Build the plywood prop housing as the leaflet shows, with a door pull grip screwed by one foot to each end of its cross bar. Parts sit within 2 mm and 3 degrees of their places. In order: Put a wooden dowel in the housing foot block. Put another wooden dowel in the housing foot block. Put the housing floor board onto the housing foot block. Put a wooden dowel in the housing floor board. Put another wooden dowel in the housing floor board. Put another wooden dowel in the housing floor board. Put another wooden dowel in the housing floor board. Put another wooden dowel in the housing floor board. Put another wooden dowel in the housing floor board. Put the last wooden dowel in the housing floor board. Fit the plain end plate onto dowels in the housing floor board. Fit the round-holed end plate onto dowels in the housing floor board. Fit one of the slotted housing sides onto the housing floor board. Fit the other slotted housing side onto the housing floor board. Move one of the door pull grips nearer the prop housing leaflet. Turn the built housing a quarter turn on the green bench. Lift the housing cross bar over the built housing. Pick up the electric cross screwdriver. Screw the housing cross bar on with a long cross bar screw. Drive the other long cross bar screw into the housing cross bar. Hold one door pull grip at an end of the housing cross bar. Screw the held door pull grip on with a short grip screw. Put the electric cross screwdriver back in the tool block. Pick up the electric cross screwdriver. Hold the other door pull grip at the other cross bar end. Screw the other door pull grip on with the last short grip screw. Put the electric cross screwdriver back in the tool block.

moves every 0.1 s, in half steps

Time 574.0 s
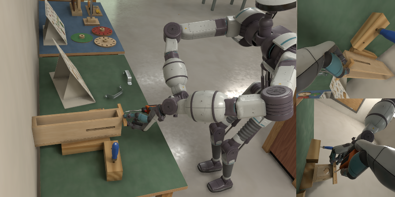C536 R533727532404505473521450416035t522530653i531585655m506587654e561672664 L502728510403510522489401496005t522459653i524424655m509444579e646646463

L496498502
hold
hold
L499498503
L501496502
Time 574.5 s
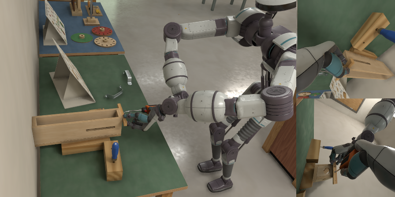C536 R533727532404505473521450416035t522530653i531585655m506587654e561672664 L502727510403510522489401496005t522460653i524424655m509444579e646646463

L501496502
hold
L498500501
L497500499
L497500499
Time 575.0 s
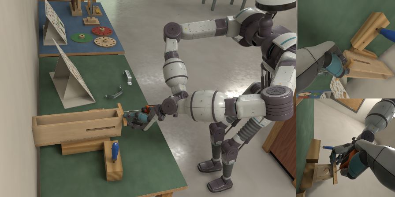C536 R533727532404505473521450416035t522530653i531585655m506587654e561672664 L502727510403510523489401496005t522460653i524424655m509444579e646646463

hold
hold
hold
R499498503501498497500 L500500500
R501498506501496497500 L503500501
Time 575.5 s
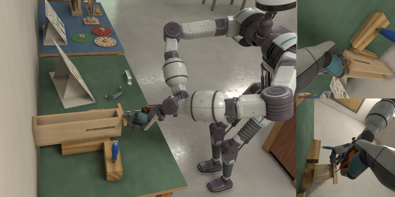C536 R533727532404506473521450416035t522530653i531585655m506587654e561672665 L502727510403510523489401496005t522460653i524424655m509444579e646646463

R499498507501496497500
R501500506501496497500
L497500499
hold
L497500499
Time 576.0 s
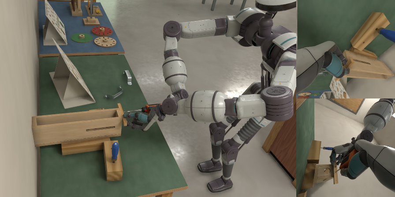C536 R533727533405507470522450416035t522530653i531585655m506587654e561671667 L502727510403510523489401496005t522460653i524424655m509444579e646646463

hold
hold
hold
R497498499
R495498498
R494498496
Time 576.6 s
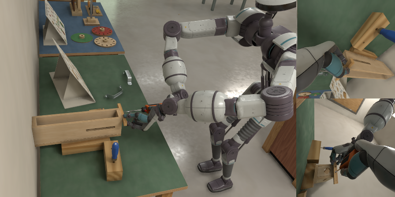C536 R532727533405507471522450416035t522530653i531585655m506587654e561671667 L502727510403510523489401496005t522459653i524424655m509444579e646646463

R495500498
R495500498499502498500
R493498499
R500500500500500500500 L500500500
hold
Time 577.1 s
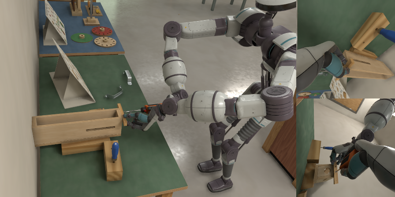C536 R532727532405507471522450416035t522530653i531585655m506587654e561671666 L502727510403510523489401496005t522460653i524424655m509444579e646646463

R498500501
hold
hold
hold
hold
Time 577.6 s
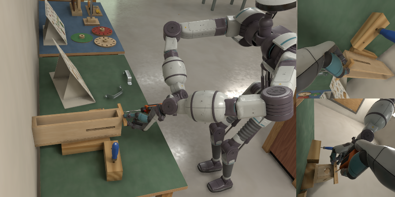C536 R532727532405507471522450416035t522530653i531585655m506587654e561671667 L502727510403510523489401496005t522460653i524424655m509444579e646646463

R490500498 L496500500
R481500498 L493500499
R479500499
hold
hold
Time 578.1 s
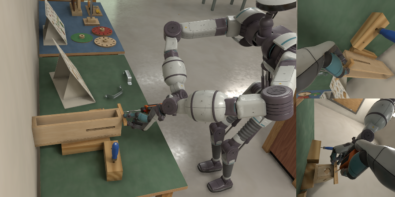C536 R531727532405507471522450416035t522530653i531585655m506587654e561672667 L501727510403510523489401496005t522459653i524424655m509444579e646646463

L495502498
hold
hold
hold
hold
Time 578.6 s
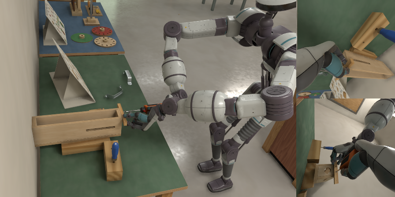C536 R531727532405507470522450416035t521530653i531585655m506587654e561672667 L501727510403510523489401496005t522459653i524424655m509444579e646646463

R484500499
hold
hold
R486500498499502498500
hold
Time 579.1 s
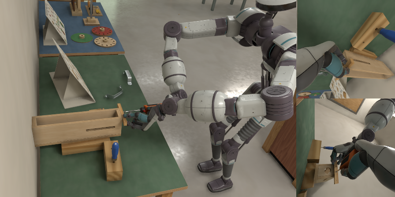C536 R530727532405507470522450416035t521530653i531585655m506587654e561672667 L501727510403510523489401496005t522459653i524424655m509444579e646646463

hold
hold
hold
hold
hold
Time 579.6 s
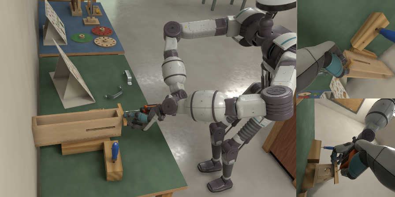C536 R530727532405507471522450416035t521530653i531585655m506587654e561672667 L501727510403510523489401496005t522459653i524424655m509444579e646646463

R487498500
hold
hold
hold
hold
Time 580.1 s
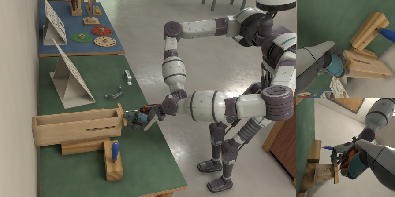C536 R530727532405508471522450416035t521530653i531585655m506587654e561672667 L501727510403510523489401496005t522459653i524424655m509444579e646646463

hold
hold
hold
hold
hold
